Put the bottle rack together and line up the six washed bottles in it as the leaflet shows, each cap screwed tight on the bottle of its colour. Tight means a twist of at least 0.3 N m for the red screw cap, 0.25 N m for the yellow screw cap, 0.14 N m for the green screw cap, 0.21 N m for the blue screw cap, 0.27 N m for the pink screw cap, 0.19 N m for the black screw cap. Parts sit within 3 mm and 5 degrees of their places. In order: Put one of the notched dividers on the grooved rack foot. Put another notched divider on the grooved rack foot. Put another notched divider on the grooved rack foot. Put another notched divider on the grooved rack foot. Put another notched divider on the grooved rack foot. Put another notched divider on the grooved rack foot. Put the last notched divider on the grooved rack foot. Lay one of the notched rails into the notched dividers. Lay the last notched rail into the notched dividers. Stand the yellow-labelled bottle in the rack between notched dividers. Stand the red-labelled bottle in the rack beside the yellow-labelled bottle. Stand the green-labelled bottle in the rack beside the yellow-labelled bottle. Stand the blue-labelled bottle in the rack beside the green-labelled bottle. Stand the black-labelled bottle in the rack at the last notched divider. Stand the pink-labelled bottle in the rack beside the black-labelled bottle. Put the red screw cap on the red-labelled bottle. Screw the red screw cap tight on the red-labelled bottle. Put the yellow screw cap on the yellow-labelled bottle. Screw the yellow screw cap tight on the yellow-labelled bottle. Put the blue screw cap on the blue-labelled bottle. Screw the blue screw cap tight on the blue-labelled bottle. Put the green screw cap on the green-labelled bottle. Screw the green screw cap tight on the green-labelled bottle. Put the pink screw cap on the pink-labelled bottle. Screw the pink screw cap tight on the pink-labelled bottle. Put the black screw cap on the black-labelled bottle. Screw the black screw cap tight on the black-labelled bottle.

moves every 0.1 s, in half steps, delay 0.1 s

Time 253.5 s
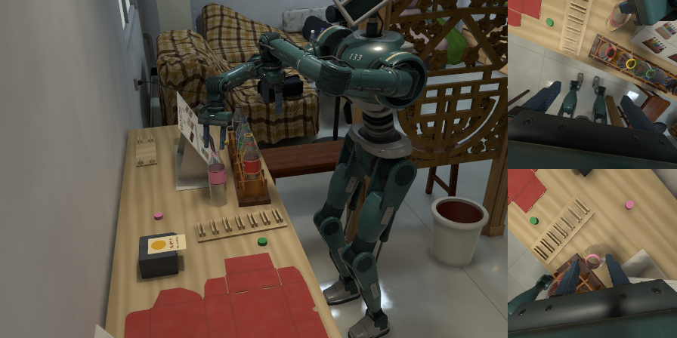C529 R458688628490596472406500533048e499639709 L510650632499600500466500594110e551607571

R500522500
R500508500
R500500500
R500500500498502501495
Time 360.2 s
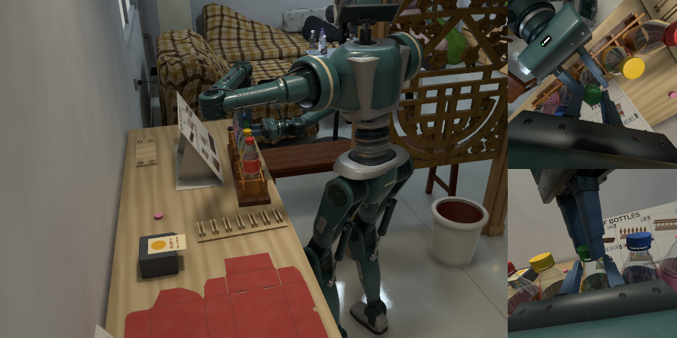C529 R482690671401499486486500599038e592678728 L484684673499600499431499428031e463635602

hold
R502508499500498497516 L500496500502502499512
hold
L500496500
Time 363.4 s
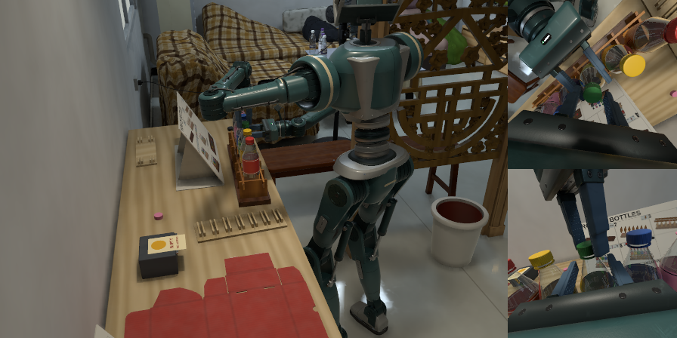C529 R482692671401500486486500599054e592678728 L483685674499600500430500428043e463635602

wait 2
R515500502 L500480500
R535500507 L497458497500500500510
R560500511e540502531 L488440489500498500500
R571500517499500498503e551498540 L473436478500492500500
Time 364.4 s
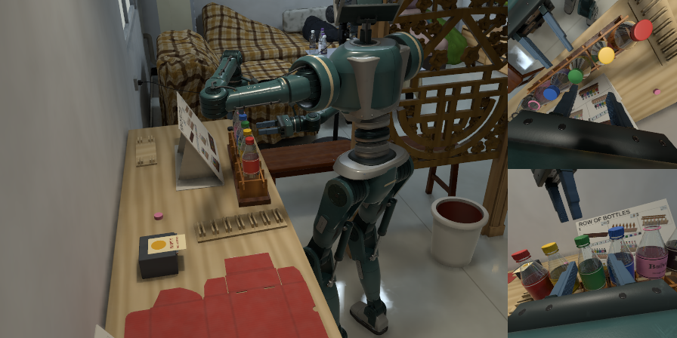C529 R498691680401507486486502599057e605672742 L471673664500600500439500420053e467629588

R484496594498500494500 L421550434498474501500
R480500595501500507500 L421550434498474501500
R473502590503500516500 L424548434500474500500
R469502580503500519500 L425546433500474500500
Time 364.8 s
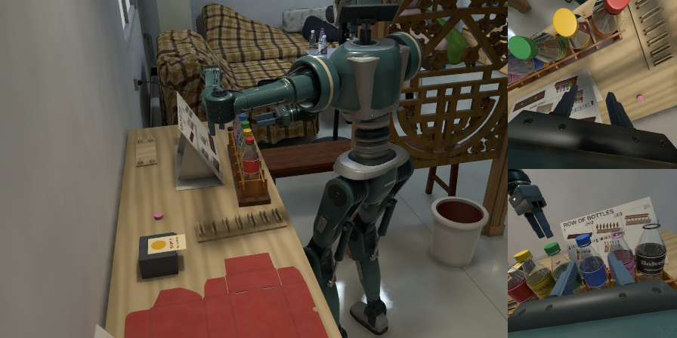C529 R494691700401508485486503599057e612671745 L454684650500600500456500410053e473628576

R470504560503502513500e516546467 L424546434500474500500
R478504538501502507500e502526477 L422548435500474500500
R486498517e498512489 L422550432498474501500
R495500507 L422550432500474503500
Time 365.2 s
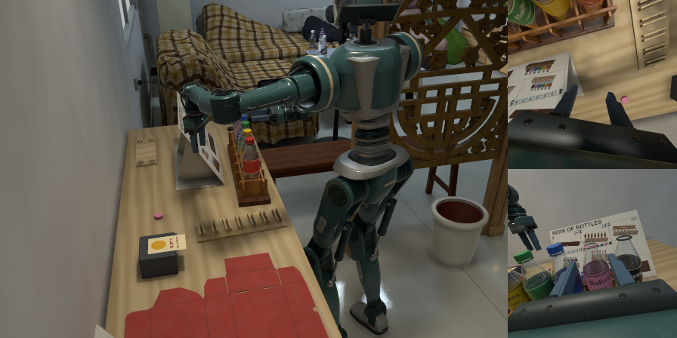C529 R488691711401500486486500599057e614678740 L436695634501600500476500403053e475626572

L422548432500474503500
R500500500 L422548432500474500500
L422550435500474500500
L422550435500472503500
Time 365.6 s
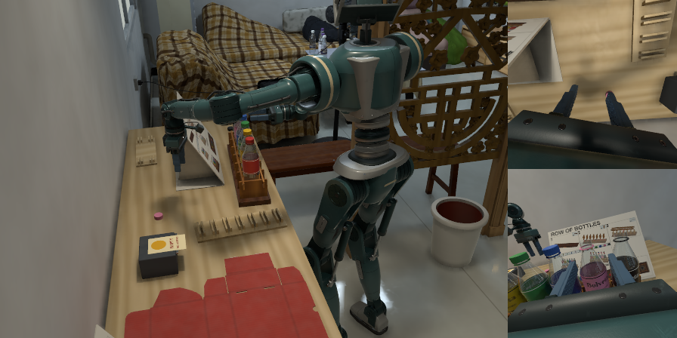C529 R488691712401500486486500599057e614678740 L422704622501600500492500400053e474628574

L426558437498472501500
L433566442500474500500
L445580455500478500500
L461588468500482503500e476544558
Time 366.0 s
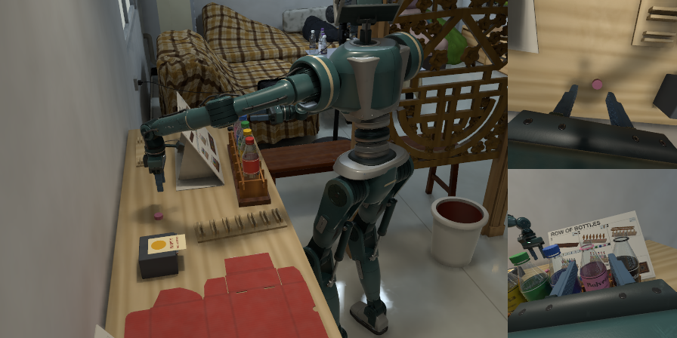C529 R488691712401500486486500599057e614678740 L405719608501600500514500401053e470636583

L480578483498490501500e485540550
L490554495
L498532501
hold
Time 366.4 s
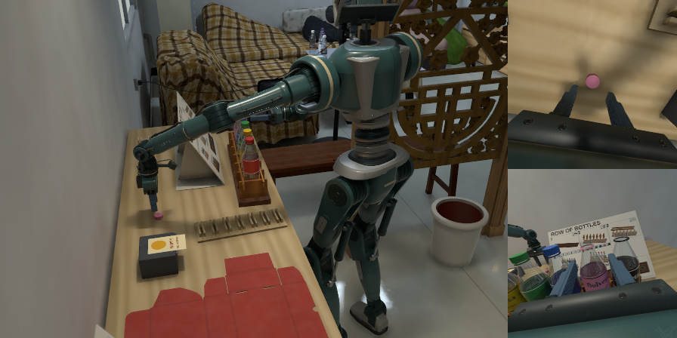C529 R488691712401500486486500599057e614678740 L402732605500600500518500402053e467643591

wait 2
L500500500
hold
L504510502
L508522501
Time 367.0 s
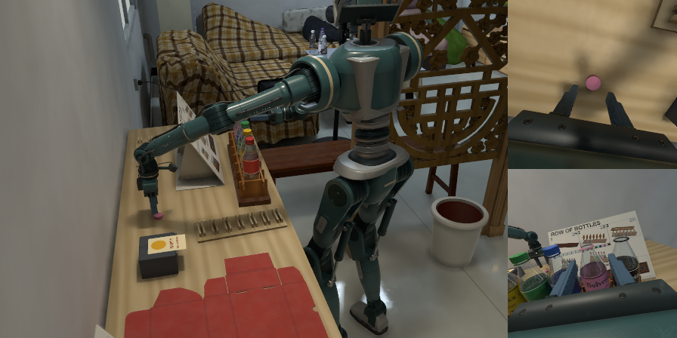C529 R488691712401500486486500599057e614678740 L403732605500600499518499402053e467643591

L510532502
L506536500
L503534503
L501528502
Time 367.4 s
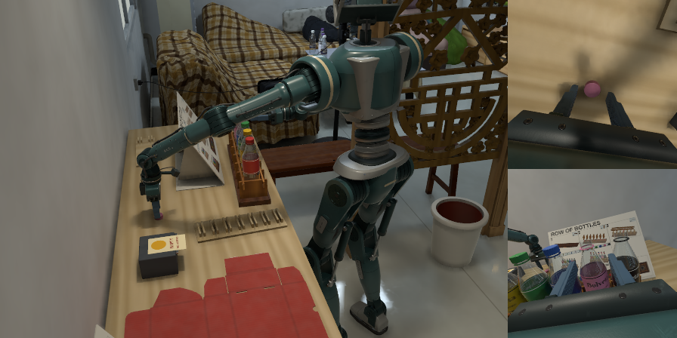C529 R488691711401500486486500599057e614678740 L404739606500600500518500402053e468647594

L500516500
L502506499
hold
L499500498500500500460
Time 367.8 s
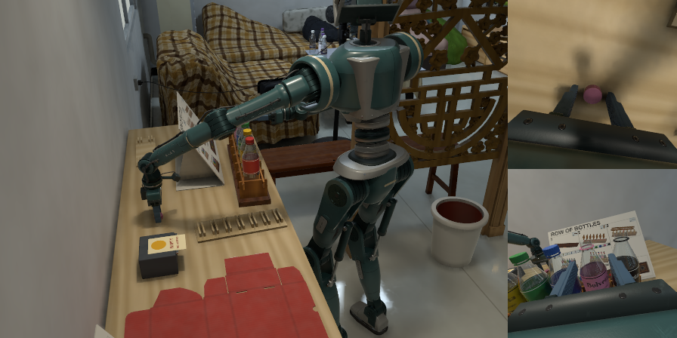C529 R488691712401500486486500599057e614678740 L404742606500600500518500402053e468649595

L499500498500500500460
L500500500500500500460
L500500500500500500460
L500500500
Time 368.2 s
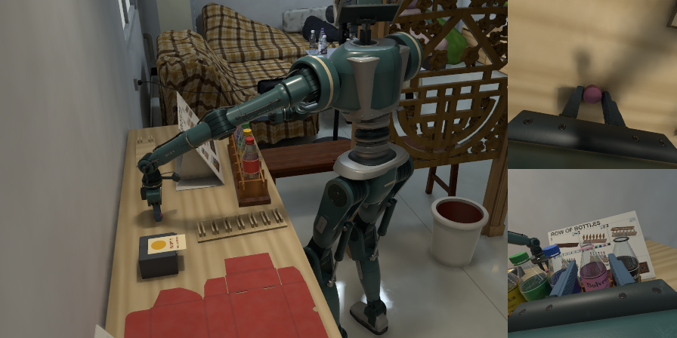C529 R488691711401500486486500599057e614678740 L404742606500600500518500402031e468649595

hold
hold
hold
R486502491500500500497 L500480500500500500504
R473506484 L503460503
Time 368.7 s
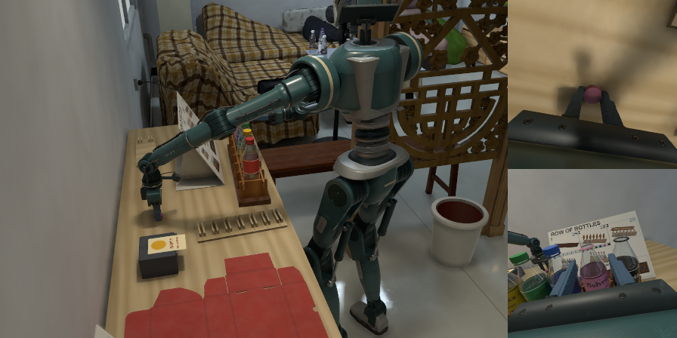C529 R488691711401500486486500599056e613679739 L404741606500600500518500402030e468648594

R459506483 L522438516500498500500
R454504487 L543428531500496500500
R457500490 L560424541500484500500
R466500495500500500493 L570430550502470499500
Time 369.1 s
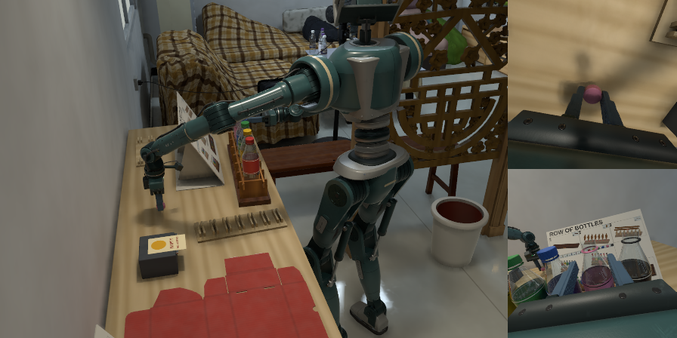C529 R478692708401500486486500599054e604680734 L412726611499600499523500403031e470635581

R480502499 L577434555502456499500
R494502500500500500493e491494502 L577436558502448499500
Re497492505 L572436562502444499500
R501500502502500499493 L569438567500442497500
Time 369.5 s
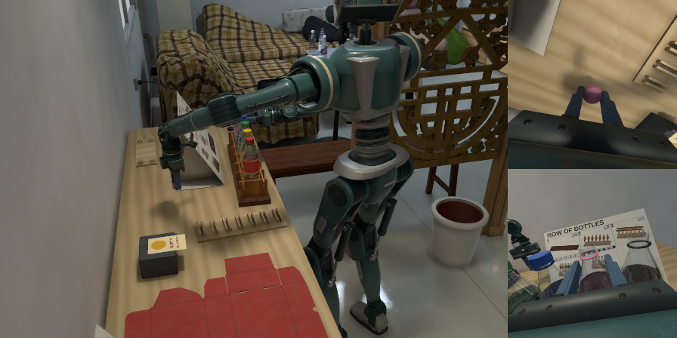C529 R476692708401500486486500599043e602679734 L427712623499600500555501417031e475628572

L563438572499442498500
R498500501500500500493 L557436575499444498500
L551436580502444499500
L546438582502444499500
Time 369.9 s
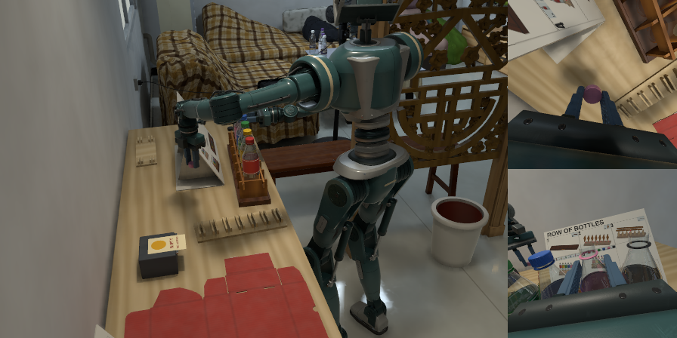C529 R476692708401500486486500599041e602679734 L439700636499600500581500442031e474627573

L540438588499444498500
L535438589499444498500
L535438589500444500500e468510560
L537436587500444500500
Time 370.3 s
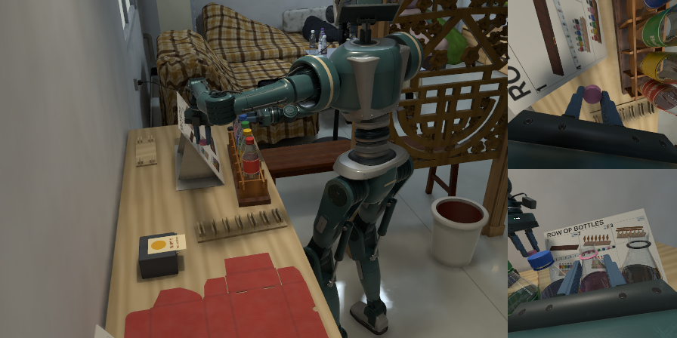C529 R475692708401500486486500599041e602679733 L448686656500600500599500484031e468630584

L537436587500442500500
L537438587502442499500
L537438587500444500500
L538438586500444500500
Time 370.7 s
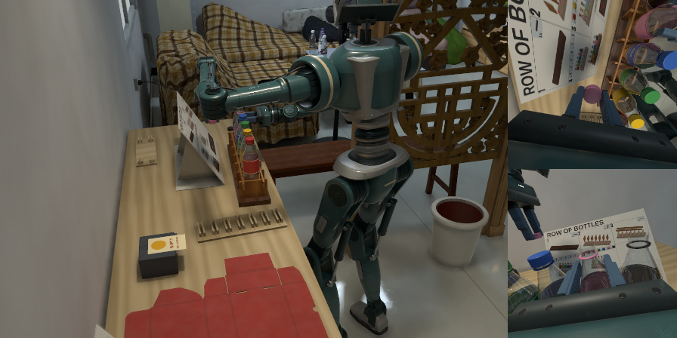C529 R475692708401500486486500599041e602679733 L456672675500600500597500525031e463631601

L542446588500444500500
L545456591500444500500e492482594
L548478594500444500500e499488594
L549502595500444500500
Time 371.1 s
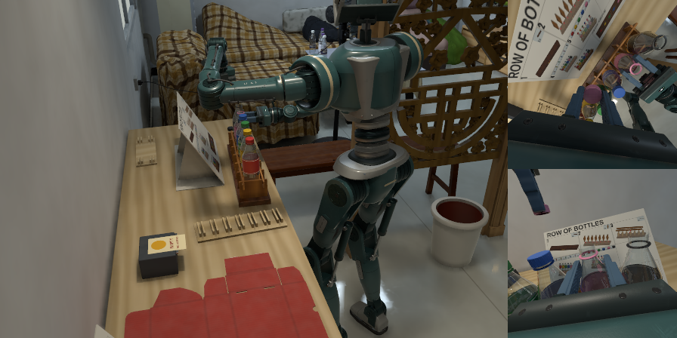C529 R476692708401500486486500599041e602679733 L466663694500600500579500561031e462629622

L551530588502452499500
L546548577503462500500
L533548553501476502500
L521536533
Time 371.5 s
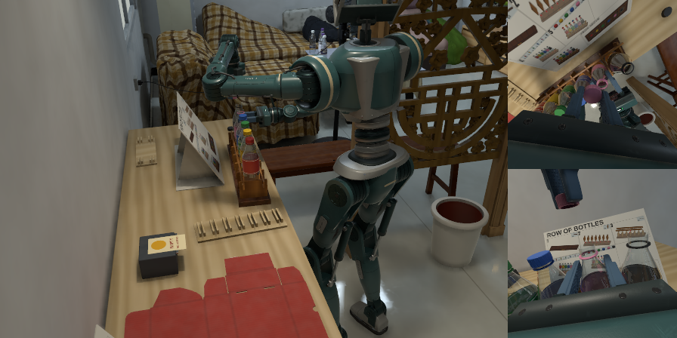C529 R476692708401500486486500599041e602679734 L475671710500600500559500581031e465632637

L510520515
L504508505502500499500
hold
hold
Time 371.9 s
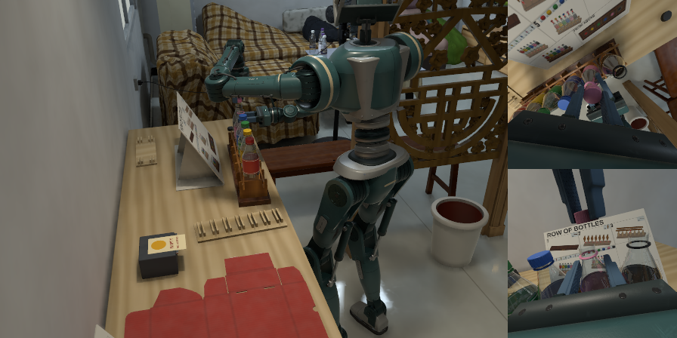C529 R476692708401500486486500599041e602679734 L476673712500600501558499582031e465633639

hold
L506516492498500501490
L512532487
L511540488
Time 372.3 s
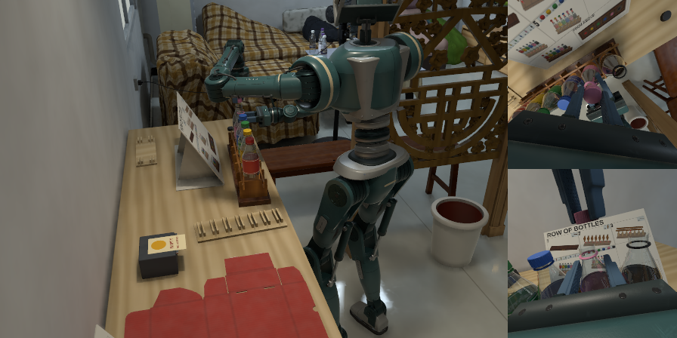C529 R476692708401500486486500599041e602679734 L478677710500600500558500581031e465635638

L505538493
L503532497
L502524499501508502500
L499522498498544501500e499498496
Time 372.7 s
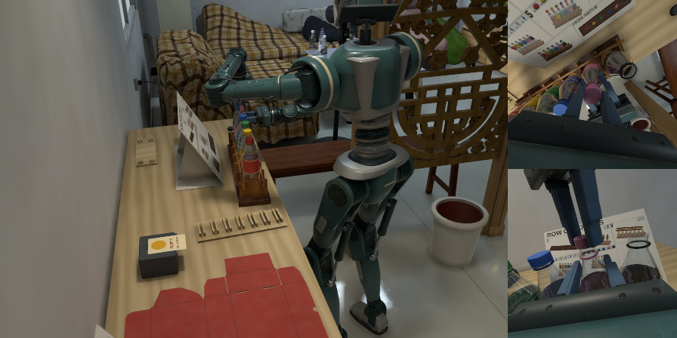C529 R476692708401500486486500599040e602679734 L479681710500600501558500581030e465637636

L496522498498584501500
L496522498498606501500
R500502500 L498512501500612500500
R502502499500500500504 L499508498498612501500
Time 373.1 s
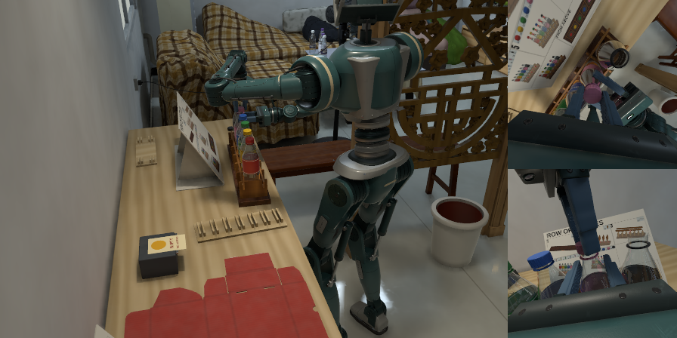C529 R476692708401500486486500599040e602679733 L478683710500600501594500534030e465637636

L499508498498610501500
L499508498498610501500e500494503
L497506500498612501500e500492503
L497506500497612503500
